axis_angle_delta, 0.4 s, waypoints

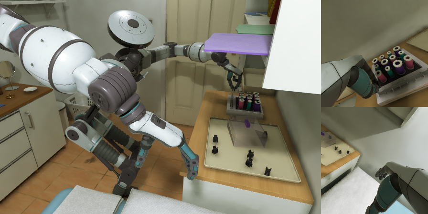R 471 -684 290, 0 0 -100, 100 0 0, 119, tips 21 -14 152, 30 130 154, 6 130 155. L 775 400 123, 7 -1 -100, -100 1 -7, 0, tips 21 -45 153, 24 -72 155, 8 -55 79. Base. Camera 551 -1133 701, -18 87 -45, 98 20 0

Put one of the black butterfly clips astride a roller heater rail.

right position: 0.1 0.0 0.0; rotation: -0.71 0.68 -0.20 0.1
left position: -0.2 0.8 -2.5; rotation: 0.50 0.51 0.70 0.1; thumb: 0.1 -1.1 -0.3; index: 0.2 1.2 -0.4; middle: 0.0 0.0 0.0
base: 0.0 0.0 0.0
